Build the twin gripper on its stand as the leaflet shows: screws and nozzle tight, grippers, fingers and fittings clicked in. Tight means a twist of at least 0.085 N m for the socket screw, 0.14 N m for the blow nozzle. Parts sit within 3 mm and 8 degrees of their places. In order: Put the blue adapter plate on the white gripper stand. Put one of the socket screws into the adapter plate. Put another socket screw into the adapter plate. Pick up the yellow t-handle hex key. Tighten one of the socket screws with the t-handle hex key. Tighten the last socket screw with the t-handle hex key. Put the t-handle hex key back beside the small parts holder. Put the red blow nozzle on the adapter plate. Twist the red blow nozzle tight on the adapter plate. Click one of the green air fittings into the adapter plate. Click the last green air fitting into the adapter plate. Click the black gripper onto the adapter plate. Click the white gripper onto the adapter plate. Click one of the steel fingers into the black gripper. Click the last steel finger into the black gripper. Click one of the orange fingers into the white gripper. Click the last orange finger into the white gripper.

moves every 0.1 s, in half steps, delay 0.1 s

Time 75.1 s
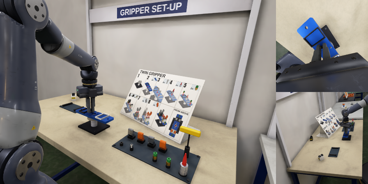C515 R448574424501600501586499551008e429478349

R502506499500608500500
R502506499500604500500
R502506499501604502500
R501506498501604502500
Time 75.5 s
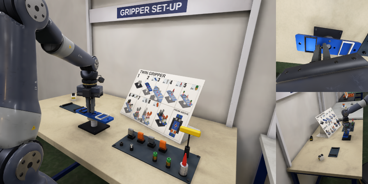C515 R448574424501600501597499475008e429478349

R501506498500608500500
R501506498500608500500
R501506498501608502500
R501506498501606502500
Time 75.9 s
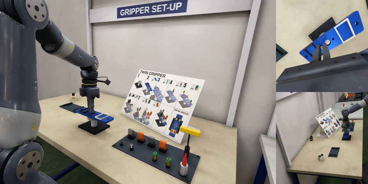C515 R448574424501600501542501409008e429478349

R501506498500608500500
R501506498498606501500
R501506498501604502500
R501506498500606500500
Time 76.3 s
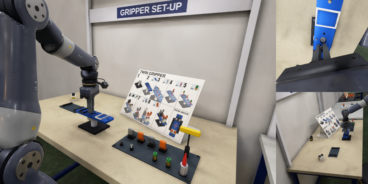C515 R448574423500600501466501406008e430478349

R501506498500606500500
R499506498500606500500
R499506498500606500500
R499506498500604500500
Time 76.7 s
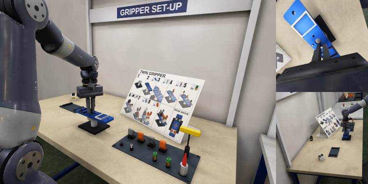C515 R448574423501600501409501458008e429478349

R499506498501600502500
R499506498501562502500
hold
hold
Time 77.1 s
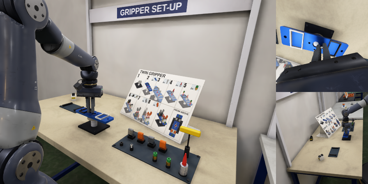C515 R448574423501600501400501503008e429478349

R501506498498502501500
hold
hold
R500504500500500500500
R500502500500500500510
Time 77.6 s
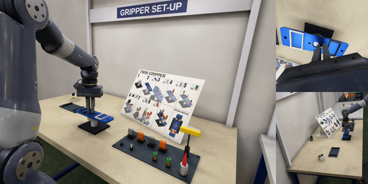C515 R448574423501600501400500504008e429478349

R500502500500500500505
hold
R499500498
hold
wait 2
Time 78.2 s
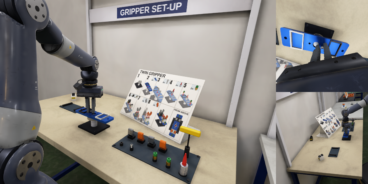C515 R448575423501600501400501504013e429478349

R503484495500494500500
R510472491500482500511
R523476479500456500500
R536486467500430500500
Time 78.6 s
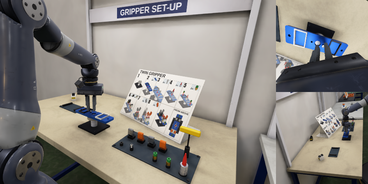C515 R449571422501600501400501494021e429478347

R549490454500412500500
R557492446500404500500
R560494443500400500500
R562494442499400498500
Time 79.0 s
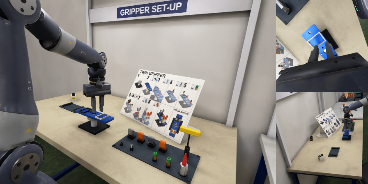C515 R461569412500600501425501434024e429477341

R562494442499400498500
R562496440499398498500
R562502440498398499500
R562506442498400499500
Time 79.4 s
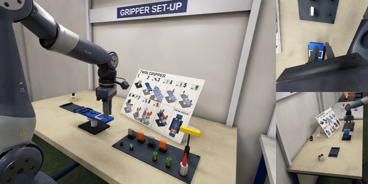C515 R474568399500600501491501400024e429476335

R563512444500402500500
R561518445500400500500
R561528445499398498500
R558532448499400498500
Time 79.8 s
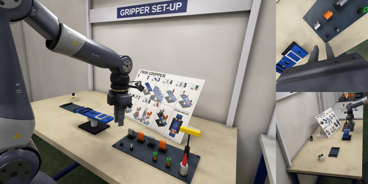C515 R489572386500600501568501426024e432477335

R551536454499400498500
R543536462499406498500
R531530472499430498500
R521522479499454498500
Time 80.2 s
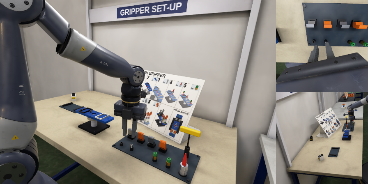C515 R498580377500600501598500483024e437477337

R511512488499478498500
hold
R500500500
R498500501500500500500
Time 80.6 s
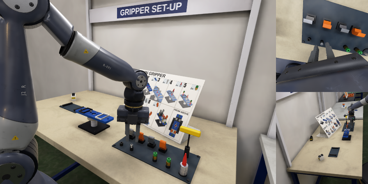C515 R500581376500600501600500492024e438478338

hold
hold
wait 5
R500514500
R500526500498500501500
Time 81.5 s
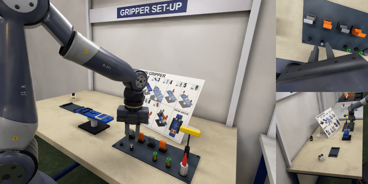C515 R500582376500600501600500492024e438477338

R500528500
R500524500
R499514498
hold
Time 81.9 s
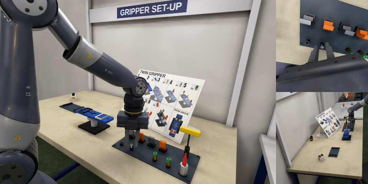C515 R500588376500600500600500492024e442478340

hold
R500498500500500500476
hold
hold
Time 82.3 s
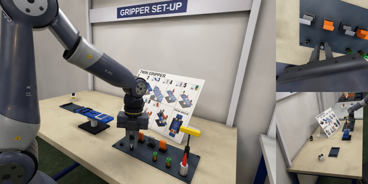C515 R500587376500600500600500492015e442478340

hold
hold
hold
R498480501500498500500
R495460504500492500500
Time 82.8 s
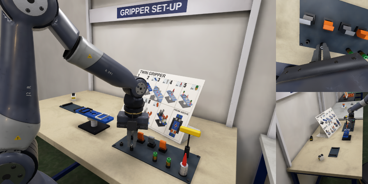C515 R500587376500600500600500492009e442478340

R484456515500470500500
R471464527500444500500
R459464539500422500500
R449460548500406500500
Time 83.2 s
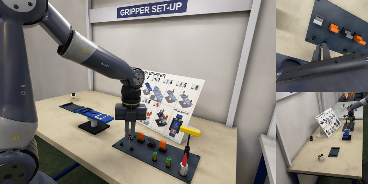C515 R495578380500600499597500522009e435477337

R445460554501400502500
R445460554501398502500
R445462554502400501500
R441462555502396501500
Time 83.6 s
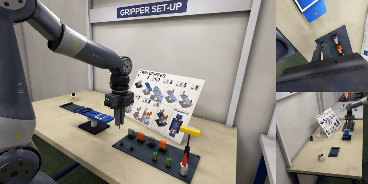C515 R483569392501600499556500583009e430476335

R443468554501400502500
R442476557501400502500
R440488559501400502500
R438498560501398502500
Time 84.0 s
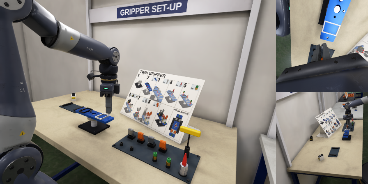C515 R470563404501600500484501599009e429476336

R445510554501400502500
R455518545501406502500
R466520533502430501500
R475518522502454501500
